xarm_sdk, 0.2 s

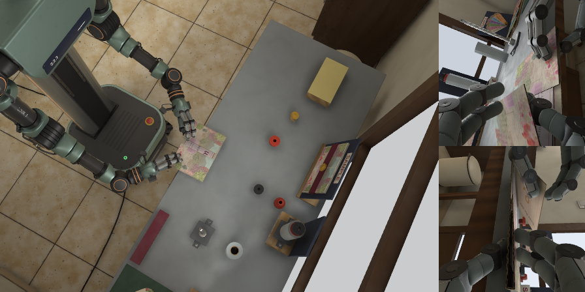R 501 -77 762, 61 79 -7, 5 6 100, 0, tips 0 -8 145, 12 9 147, -12 10 146. L 499 16 808, 73 -67 -14, -32 -15 -93, 17, tips 0 17 145, 12 -16 147, -12 -17 146. Base. Camera 814 -322 2189, -13 25 -96, 87 49 1
right.set_servo_cartesian([501.5, -76.7, 762.4, 94.3, 0.0, 142.6])
right.set_gripper_position(0)
right.move_thumb(0.0, -7.7, 144.8)
right.move_index(11.5, 9.0, 146.5)
right.move_middle(-11.5, 9.5, 146.1)
left.set_servo_cartesian([499.3, 16.1, 808.3, -98.6, -19.1, -130.1])
left.set_gripper_position(114)
left.move_thumb(0.0, 17.3, 145.4)
left.move_index(11.5, -16.3, 146.9)
left.move_middle(-11.5, -17.2, 146.5)
base.move(0.0, 0.0, 0.0)

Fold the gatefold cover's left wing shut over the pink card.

right.set_servo_cartesian([501.5, -76.6, 762.2, 94.4, -0.1, 142.6])
right.move_thumb(0.0, 18.0, 128.1)
right.move_index(11.5, -13.9, 134.7)
right.move_middle(-11.5, -11.4, 136.2)
left.set_servo_cartesian([498.3, 17.1, 805.4, -98.4, -18.7, -130.1])
left.set_gripper_position(54)
left.move_thumb(0.0, 12.3, 145.4)
left.move_index(11.5, -10.4, 146.9)
left.move_middle(-11.5, -12.2, 146.5)
base.move(0.2, -0.2, 0.0)
